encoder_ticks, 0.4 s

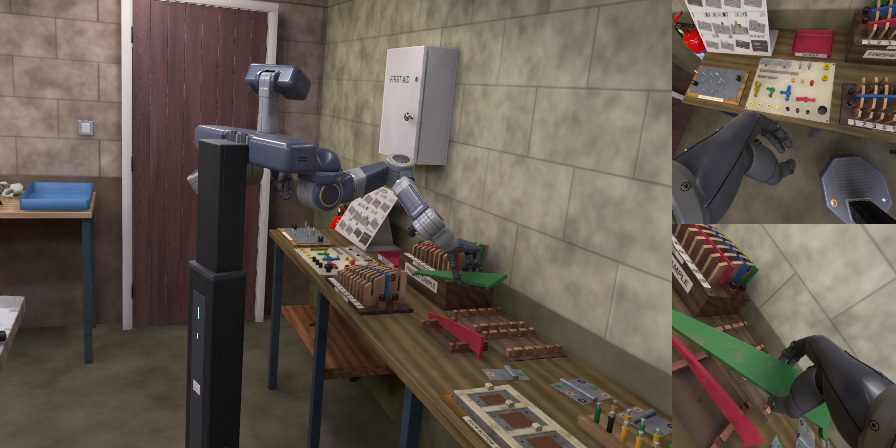R joints 4 98 108 109 -40 -90 -126, 430 -478 211, 30 -16 -94, 95 6 29, 51, tips 15 13 124, 24 78 125, 6 80 125, -10 43 56, -22 42 51. L joints 88 76 -57 100 88 -106 34, 363 393 291, -29 -41 -87, -87 -26 41, 16, tips 15 -31 124, 24 -62 125, 6 -62 125, -10 -41 66, -21 -39 59. Torso joints 670. Base. Camera -933 -1561 710, 61 76 -22, 79 -61 7
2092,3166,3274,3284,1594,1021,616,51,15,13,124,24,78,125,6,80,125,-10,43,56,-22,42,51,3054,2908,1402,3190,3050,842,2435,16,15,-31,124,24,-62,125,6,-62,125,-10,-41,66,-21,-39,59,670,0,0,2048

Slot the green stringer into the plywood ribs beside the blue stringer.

1957,3185,3254,3352,1590,1005,559,36,16,38,120,23,66,124,6,69,122,-10,43,56,-22,42,51,2968,2978,1311,3152,3144,928,2568,17,15,-31,124,24,-63,125,6,-62,126,-10,-41,66,-21,-39,59,671,0,0,2048
